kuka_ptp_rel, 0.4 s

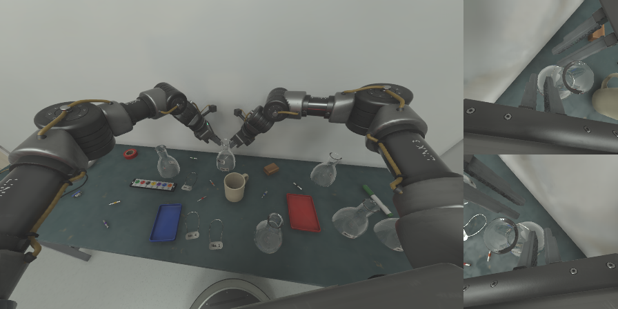R joints 96 28 -103 91 -46 -5 -73, 662 -102 914, 40 41 -82, 71 -70 0, 12. L joints 94 5 -99 56 -52 22 -108, 679 -40 924, 12 -56 -82, -98 -20 0, 12. Torso joints 670. Base. Head -9 44. Camera 132 -13 1370, 71 -11 -70, -16 -99 0

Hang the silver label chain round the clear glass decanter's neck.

R: PTP_REL {A1 1.51, A2 0.70, A3 -1.16, A4 1.03, A5 0.41, A6 0.79, A7 0.82}
L: PTP_REL {A1 1.95, A2 2.08, A3 0.82, A4 2.48, A5 -1.52, A6 0.56, A7 0.64}
